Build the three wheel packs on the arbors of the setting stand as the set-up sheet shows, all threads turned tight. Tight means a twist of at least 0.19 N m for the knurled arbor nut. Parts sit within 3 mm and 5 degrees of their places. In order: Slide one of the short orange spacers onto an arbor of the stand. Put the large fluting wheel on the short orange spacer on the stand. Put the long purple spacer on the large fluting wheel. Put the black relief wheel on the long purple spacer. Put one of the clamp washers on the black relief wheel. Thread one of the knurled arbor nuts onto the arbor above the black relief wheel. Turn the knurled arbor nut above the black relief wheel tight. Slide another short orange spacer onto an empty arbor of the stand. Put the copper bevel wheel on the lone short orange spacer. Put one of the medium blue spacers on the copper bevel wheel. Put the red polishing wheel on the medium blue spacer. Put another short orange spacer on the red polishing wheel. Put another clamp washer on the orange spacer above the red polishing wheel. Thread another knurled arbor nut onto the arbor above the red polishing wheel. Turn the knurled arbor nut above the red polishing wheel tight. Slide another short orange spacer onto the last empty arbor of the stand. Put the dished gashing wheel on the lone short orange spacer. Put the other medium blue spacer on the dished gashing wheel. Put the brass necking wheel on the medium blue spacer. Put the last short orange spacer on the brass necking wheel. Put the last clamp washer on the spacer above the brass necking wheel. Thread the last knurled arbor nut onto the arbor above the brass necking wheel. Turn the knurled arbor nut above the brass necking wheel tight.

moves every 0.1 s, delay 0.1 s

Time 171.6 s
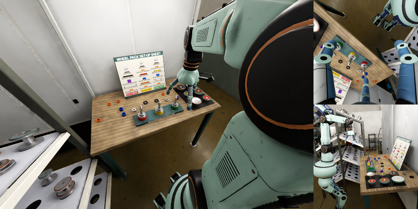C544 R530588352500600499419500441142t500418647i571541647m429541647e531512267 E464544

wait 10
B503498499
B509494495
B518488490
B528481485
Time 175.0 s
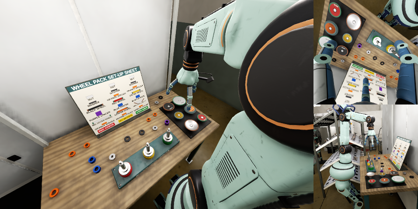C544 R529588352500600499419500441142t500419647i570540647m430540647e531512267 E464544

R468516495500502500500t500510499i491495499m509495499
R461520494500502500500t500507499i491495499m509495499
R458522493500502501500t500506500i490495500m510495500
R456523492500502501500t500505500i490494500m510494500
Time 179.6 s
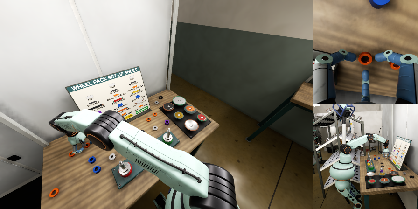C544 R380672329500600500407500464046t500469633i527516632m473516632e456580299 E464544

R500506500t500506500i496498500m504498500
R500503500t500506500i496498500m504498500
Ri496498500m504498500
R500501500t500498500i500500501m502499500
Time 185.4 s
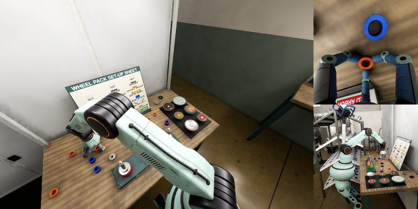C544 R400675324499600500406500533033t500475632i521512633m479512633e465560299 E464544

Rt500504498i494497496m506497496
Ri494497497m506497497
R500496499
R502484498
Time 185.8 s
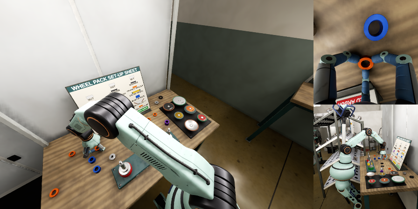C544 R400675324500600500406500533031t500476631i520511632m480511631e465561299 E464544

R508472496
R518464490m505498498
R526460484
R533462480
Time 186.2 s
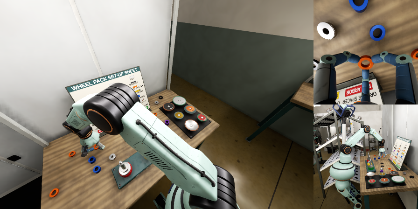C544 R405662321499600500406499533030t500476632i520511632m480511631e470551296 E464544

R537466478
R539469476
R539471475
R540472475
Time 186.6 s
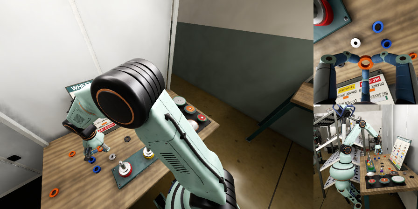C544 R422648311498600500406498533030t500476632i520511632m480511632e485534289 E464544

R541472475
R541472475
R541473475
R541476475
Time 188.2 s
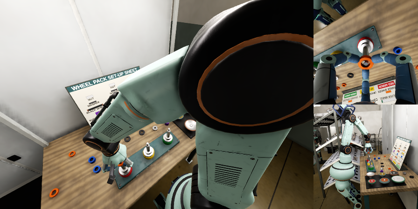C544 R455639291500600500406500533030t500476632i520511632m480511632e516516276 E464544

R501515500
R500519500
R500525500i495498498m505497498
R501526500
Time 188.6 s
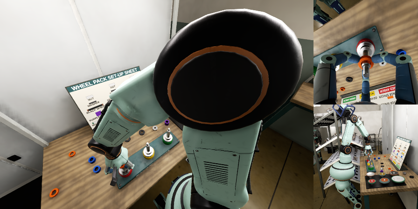C544 R455647291500600500406500533030t500476631i520512632m480511632e511518278 E464544

R501525500
R501519500
R501512500
R501505500
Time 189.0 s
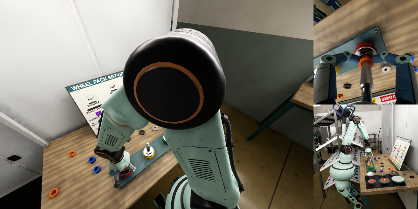C544 R455656291500600500406500533030t500477631i520512632m480511632e503521281 E464544

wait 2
Rt500501499i497499499m503499499
R501499500t500500501i499500500m501500500
Rt500498500i502501500m498501500
R500496500t500496500i503502500m496502500
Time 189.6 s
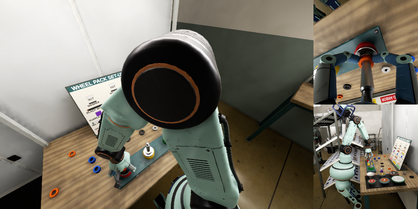C544 R455657291499600500406499533032t500476632i521513632m480512632e502521281 E464544

R500485500t500492501i509505504m490505504
R500473500t500489509i516509513m481511515
R500461500t500470515i523513513m473515514
R500452501t500469512i529517509m473516508
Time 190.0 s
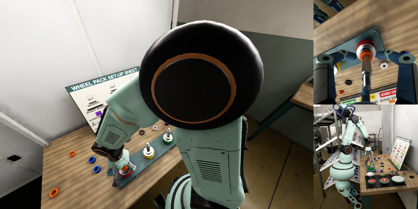C544 R455648291499600500406499533061t500465638i534520641m465520643e507519279 E464544

R504451506500499499500t500465505i529517503m474515502
R509455514500498499500t500477500i521512500m480511499
R518470528500497500500t500485499m488507499
R526486539500497500500
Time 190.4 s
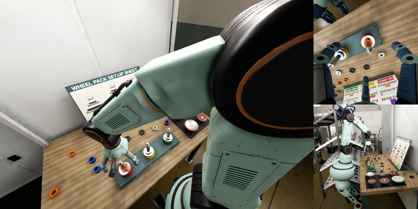C544 R458628296499600500405499531135t500425647i566539647m434538647e523514275 E464544

R530497544500497499500m499501500
R530504544501496499500
R531508545501496499500
R531509545501497499500
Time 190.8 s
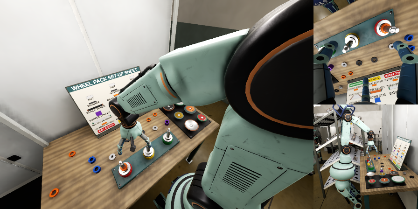C544 R471627315499600499403499525142t500421646i568539647m431540646e528513274 E464544

R530510545501497499500
R531511545501496499500
R531510545502496499500
R531510545502497499500
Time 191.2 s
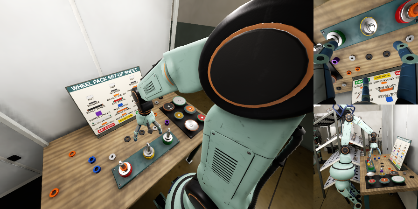C544 R484631334499600499402499520142t500421646i568539647m432540647e525515279 E464544

R531510545501497499500
R531510544501496499500
R531511544501496499500
R531511544501497499500
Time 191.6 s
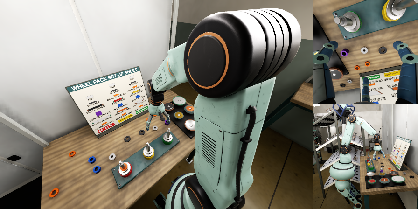C544 R497635353499600499401499515142t500421646i568539647m432540647e523518289 E464544

R531510545501496499500
R531510545501496499500
R531511545502497499500
R531511544501497499500
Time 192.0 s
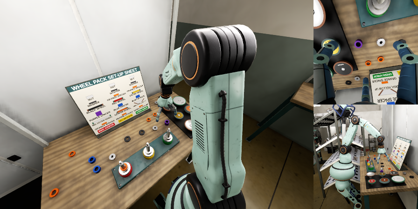C544 R511639372499600499400500509142t500421646i568539647m432540647e523523304 E464544

R531510544501496499500
R531510544501496500500
R531511543501497500500
R531511544501497499500
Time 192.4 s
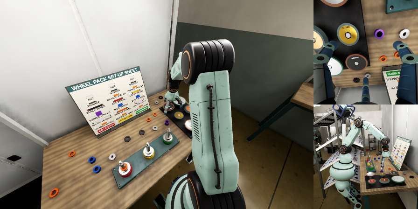C544 R524643392499600499400499504142t500421646i568539647m432540647e527532318 E464544

R530510544501496499500
R530511543501496500500
R531511544501496500500
R530511543501497499500
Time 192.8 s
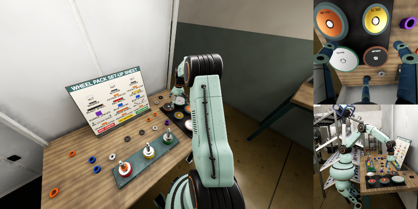C544 R537648411499600499400499498142t500421646i568539647m432540647e533544332 E464544

R529515541501497499500
R525518536501497500500
R517520526501497500500
R510519515
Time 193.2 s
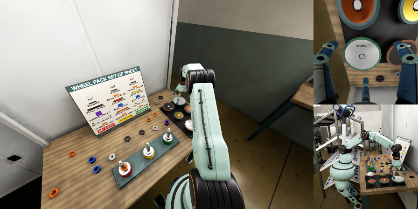C544 R549654427500600499400500493142t500421646i568539647m432540647e540562345 E464544

R504512506
hold
hold
hold
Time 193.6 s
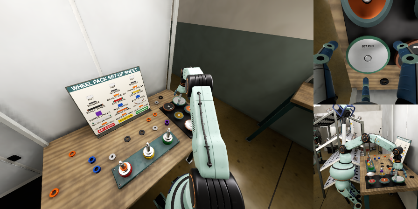C544 R550658430500600499400500492142t500421646i568539647m432540647e542569348 E464544

R495501501501500500500
R492501502
R494501501
hold
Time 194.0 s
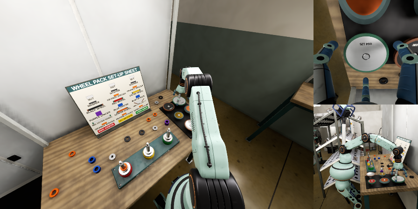C544 R548658430500600500400500492142t500421646i568539647m432540647e541569348 E464544

R500500500
hold
R500501500t500506500i496497500m505497500
R500505500
R500509500t500505500i496498500m504498500
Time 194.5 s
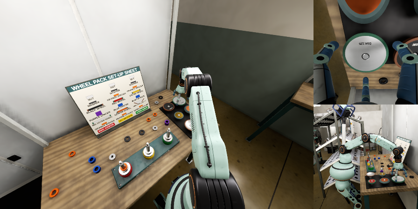C544 R548659430500600500400500492135t500425646i566538647m435538647e541569348 E464544

R500510500t500503500i496498500m504498500
R500508500i496498500m504498500
R500505500t500502500i496498500m504498500
R500503500t500503500i496498500m504498500
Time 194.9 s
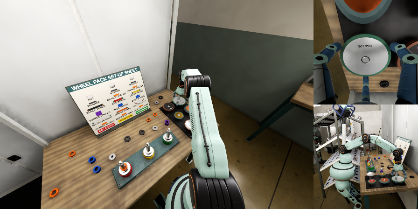C544 R548663430500600500400500492124t500429646i560535647m440535647e541571349 E464544

Rt500503500i501500500m499500500
Rt500499500i499499500m501499500
Rt500505502i491495502m509495502
Rt500511502i483490502m517490502
Rt500515502i480488502m521488502
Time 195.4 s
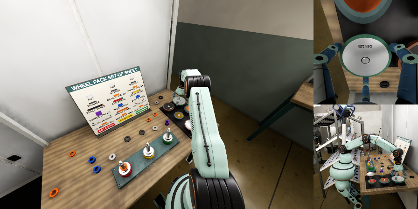C544 R548663430500600500400500492121t500431647i559534647m441534647e541571349 E464544

Rm520489501
Ri481489501
hold
R500498500t500513501
R499487499
R496475495500501500500
R488469482500503500500
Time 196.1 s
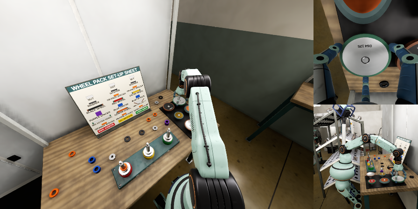C544 R548661430500600500400500492119t500432647i558533647m442533647e540570348 E464544

R478468468500504500500
R472474460500503500500
R471482457500503500500
R470486456499504500500
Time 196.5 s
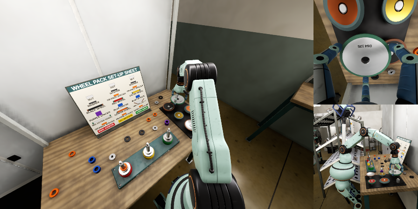C544 R540649418500600501400500497119t500432647i558533647m442533647e535552339 E464544

R470487455499504500500
R469488454499504501500
R469489455499504501500
R469489455499504500500
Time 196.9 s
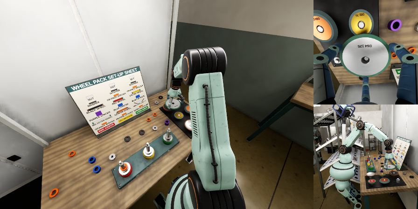C544 R527644398500600501400500503119t500432647i558533647m442533647e529536324 E464544

R469488456499503500500
R470488456499503500500
R470489455499504500500
R469489455499504501500
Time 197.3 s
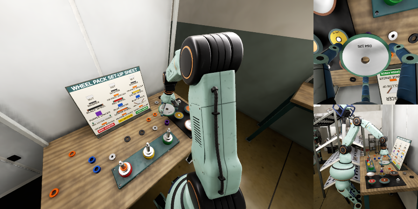C544 R513640378500600501400500508119t500432647i558533647m442533647e524526309 E464544

R469488455499503501500i480491501
R469488456499503500500
R469489455499504500500
R469489455499504501500
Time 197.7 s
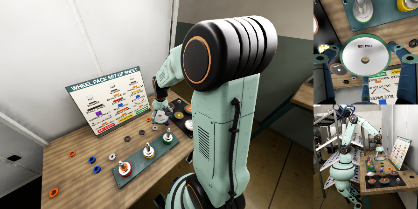C544 R500635359501600501401500514119t500432647i558533647m442533647e522519294 E464544

R469488456499503501500
R469488455499503501500
R469489455499504501500
R469489455499504500500
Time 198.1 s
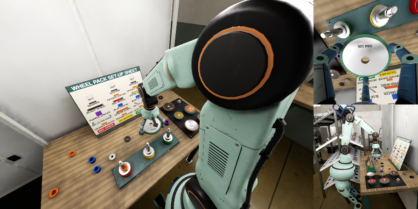C544 R487631339500600502402500520119t500432647i558534647m442533647e525515281 E464544

R469489456499503500500
R469489456498503501500
R469489455498504501500
R468490454499504501500
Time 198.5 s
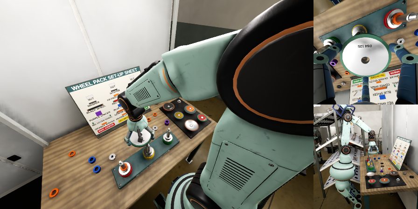C544 R474626319501600501403500525119t500432647i558534647m442533647e528513274 E464544

R468492455499504501500
R469498456499503501500
R472506459498503501500
R480513472
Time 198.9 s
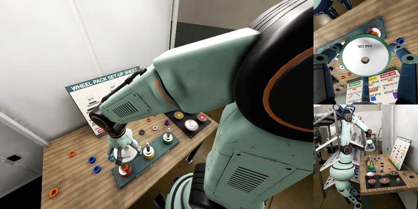C544 R460624299500600502405500531119t500432647i558534647m442533647e527513273 E464544

R489517487499502500500
R496511496
hold
R500499500
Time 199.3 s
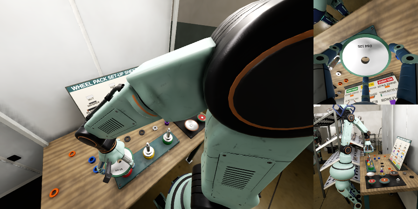C544 R455630291501600501406500534119t500432647i558534647m442533647e521514274 E464544

hold
R499501500
R499508500
R500516500
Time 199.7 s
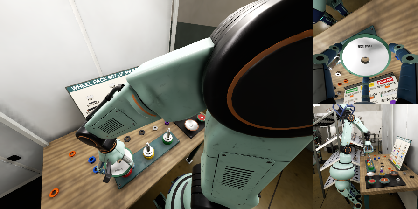C544 R455630291500600500406500534119t500432647i558534647m442533647e521515275 E464544

R500517500
R500514499i481489501
R500515499
R500518500
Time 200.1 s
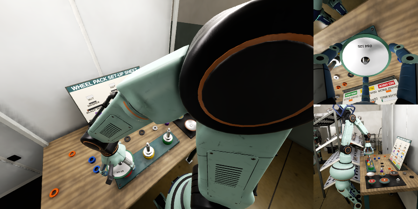C544 R455638291500600500406500534119t500432647i558533647m442533647e516516276 E464544

R500523500
R500524500
R500520500
R500512500
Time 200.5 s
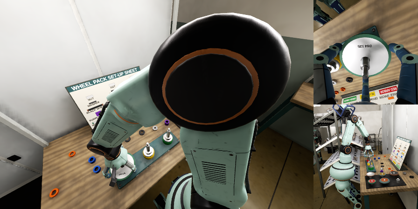C544 R455648291501600500406500534119t500431647i558533647m442533647e508518279 E464544

R501505499
hold
R500500500
R500500500
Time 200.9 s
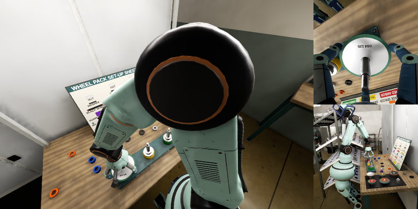C544 R455651291500600500406500534119t500431647i558533647m442533647e506519279 E464544

Rt500510501i486492501m515492501
Rt500503501i495498501m505497501
R500499500t500499500i501501500m499501500
R500498500t500497500i503502500m497502500
R500495500t500495500i504502500m496502500
R500485500t500491500i509505500m492505500
R500474500i507504500
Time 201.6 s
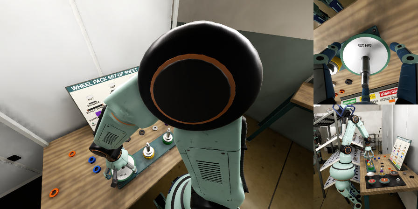C544 R455649291500600500406500534129t500426647i562536647m437536647e507519279 E464544

R500463500t500497500
R500458500
R500463500499500501500
R500473500
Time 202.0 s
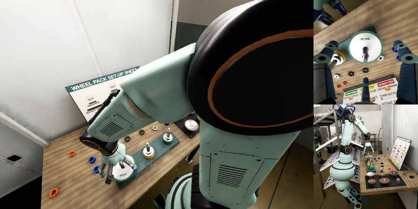C544 R455633291500600500406499534142t500421647i568539647m432540647e518515276 E464544

R501487500
hold
R499500500
hold
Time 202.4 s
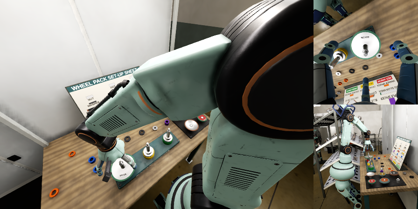C544 R455628291499600500406499534142t500421647i568539647m432540647e523514274 E464544

R500500501t500506500i495498500m505497500
R504497505t500512500i490495500m510494500
R508495510i491495499m510494499
R514496518t500507499i491495499m509495499
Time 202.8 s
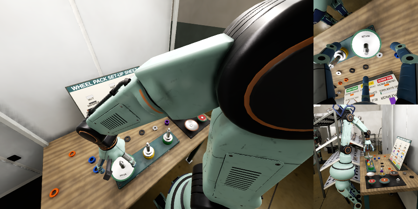C544 R456627293499600500406499534124t500430647i561535647m439535647e524514274 E464544

R518500524t500504500i491495500m510494500
R520503528t500504499i490494500m511494500
R522504530t500506500i490494500m511494500
R523504530t500508500i490494500m511494500
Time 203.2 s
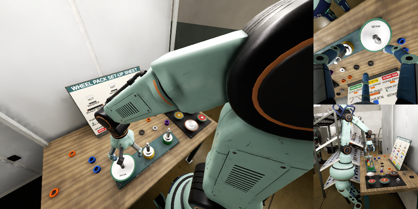C544 R464627303499600499406499534101t500437647i550529647m452528646e527513273 E464544

R523504529t500509500i490494500m511494498
R523504530501500499500t500508500i490494496m511494494
R522504530t500508500i490494492m511494489
R522504530t500508500i489493487m507496491
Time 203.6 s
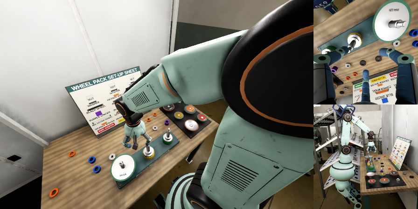C544 R474629317499600499406499534074t500448647i537521644m466520642e528513274 E464544

R523504530t500511495i496498494m503498494
R523504531t500512491i497498494m502498496
R522505530t500512489i498499497
R522505530t500510494i496498498m503498498
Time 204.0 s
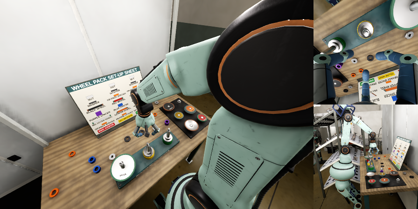C544 R484631330499600499406499534053t500462640i529516634m472516633e527514277 E464544

R523506530t500510499i489494494m511494494
R523506530t500499501i500500499m500501500
R522507530t500499496i502501500m498501501
R521509529502500499500t500497497i505503503m494503503
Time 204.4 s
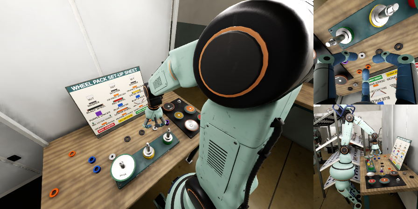C544 R494633343499600499406499534041t500469637i523514631m477514631e525515283 E464544

R522511529i503502501
R522512528t500500499
R521514528
R520516527
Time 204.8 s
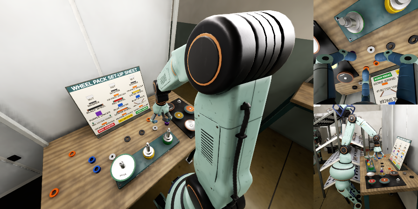C544 R503638355499600500406499534047t500468633i527516632m472516633e523518292 E464544

R520519526
R518522524
R516525521
R514529518
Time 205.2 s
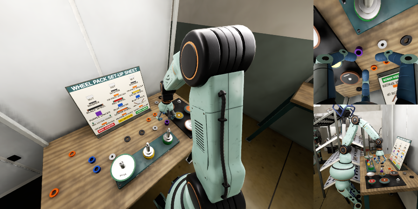C544 R511647366499600500406499534047t500469633i528516632m472516633e523523304 E464544

R511531515
R508530510
R505527506
R502520503
